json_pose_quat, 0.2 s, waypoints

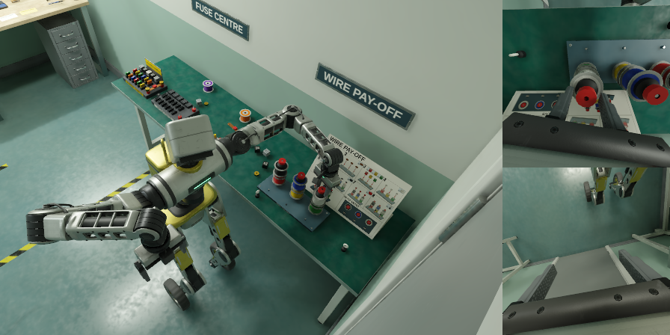R 296 -274 437, 0 0 -100, 0 100 0, 110. L 361 443 184, 1 0 -100, -97 23 -1, 45. Base. Camera 712 -396 1315, -44 47 -77, 70 72 4
{"right": {"position": [0.296, -0.274, 0.437], "rotation": [0.000, 0.001, 1.000, 0.000], "gripper": 0.110}, "left": {"position": [0.361, 0.443, 0.184], "rotation": [0.004, -0.620, 0.784, -0.001], "gripper": 0.045}, "base": [0.000, 0.000, 0.000]}

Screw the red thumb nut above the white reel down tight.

{"left": {"rotation": [0.004, -0.783, 0.621, 0.000]}}
